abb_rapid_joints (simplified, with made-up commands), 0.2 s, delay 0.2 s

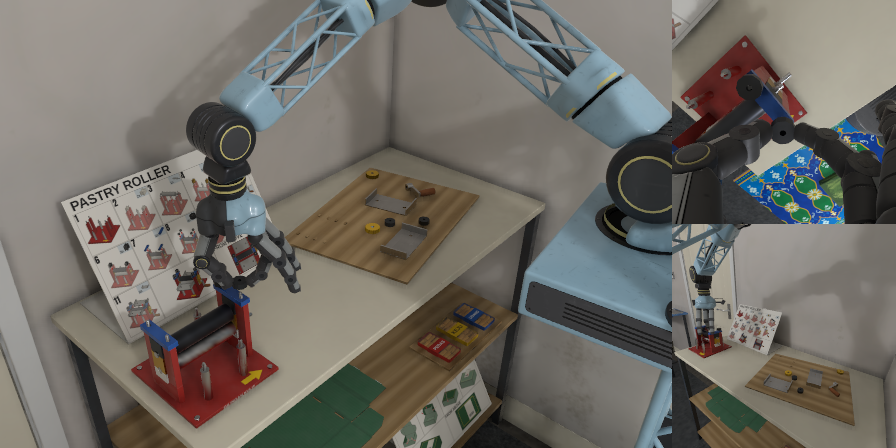R joints 5 56 60 100 -57 62 -146, 621 383 1037, 1 -4 -100, -74 -68 2, 19, tips 0 -24 175, 30 99 175, 0 19 177, -30 95 176. Torso joints 614. Camera -66 1014 1707, 51 -68 -52, -80 -60 -1
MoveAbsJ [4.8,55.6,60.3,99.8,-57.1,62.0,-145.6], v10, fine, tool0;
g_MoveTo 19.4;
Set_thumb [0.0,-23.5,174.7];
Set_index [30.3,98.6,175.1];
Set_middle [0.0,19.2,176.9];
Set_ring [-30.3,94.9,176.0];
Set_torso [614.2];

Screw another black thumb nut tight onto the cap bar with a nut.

MoveAbsJ [4.3,56.2,59.5,100.0,-57.7,61.1,-145.1], v40, fine, tool0;
g_MoveTo 4.9;
Set_thumb [0.0,-2.8,166.7];
Set_index [30.3,98.7,175.1];
Set_middle [0.0,-11.8,161.9];
Set_ring [-30.3,94.8,176.1];
